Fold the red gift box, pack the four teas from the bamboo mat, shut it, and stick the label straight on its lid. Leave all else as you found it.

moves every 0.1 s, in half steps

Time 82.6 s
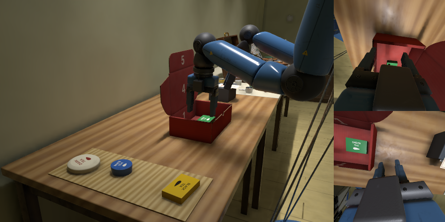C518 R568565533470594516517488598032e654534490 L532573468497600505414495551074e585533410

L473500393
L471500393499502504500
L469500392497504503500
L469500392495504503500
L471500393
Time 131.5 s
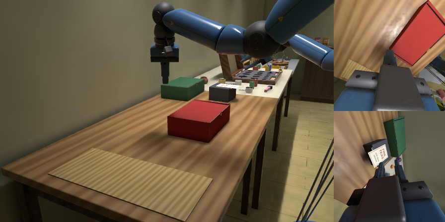C518 R599550582431557545452418531030e671534485 L502549489501598521600501493000e566509432

B495499500
B483499499
B468498498
B460497498
R514492493 B461497499
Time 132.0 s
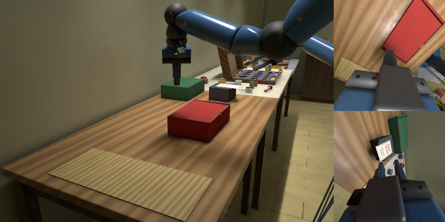C518 R612550577431557545452418532030e682534480 L515549484501598520600501493000e576509428

B472498499
hold
hold
hold
hold
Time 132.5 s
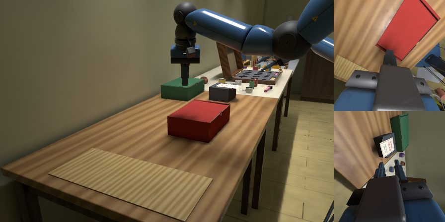C518 R616551575432558545452418532030e689534477 L518550483501598520600500493000e583510425

L505494497500500500500
hold
hold
hold
hold
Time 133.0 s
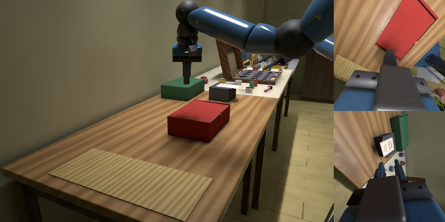C518 R618550575431557545453418532030e689534477 L520549482501598521600501493000e583509425

hold
R500502500 L500502500 B500500500
R502508499e500512500 L502508499e500512500
R505524497e500528500 L505524497e500528500
R502540499e500538500 L502538499e500540500
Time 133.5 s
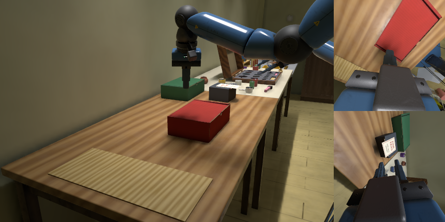C518 R618554574431557545453418532030e689537477 L520553482501598520600501493000e583512425

R498548501e501540498 L498548501e500542500
R498546501e500540500 L498548501e500540500
R500536500e500540500 L500536500e500538500
R502520499e499532502 L500520500e498530501
hold
